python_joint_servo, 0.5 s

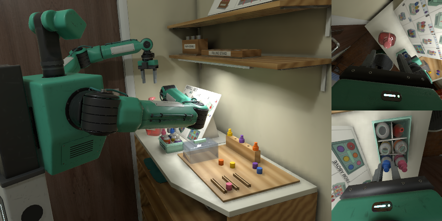R joints 76 6 -77 71 -107 96 -5, 650 45 883, 1 0 -100, -93 38 -1, 24. L joints 114 34 -103 71 109 -96 -124, 698 253 1129, 1 -1 -100, 33 -94 1, 64. Torso joints 595. Base. Camera -315 -936 1347, 67 70 -25, 71 -70 -6
right.servo_j([1.325, 0.110, -1.349, 1.247, -1.876, 1.669, -0.092])
right.gripper.move(0.024)
left.servo_j([1.990, 0.589, -1.804, 1.248, 1.896, -1.675, -2.166])
left.gripper.move(0.064)
torso.move(0.595)
base.move(0.000, 0.000, 0.000)

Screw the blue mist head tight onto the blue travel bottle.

right.servo_j([1.268, 0.094, -1.275, 1.240, -1.951, 1.719, 1.024])
right.gripper.move(0.000)
left.servo_j([1.990, 0.588, -1.804, 1.245, 1.896, -1.676, -2.168])
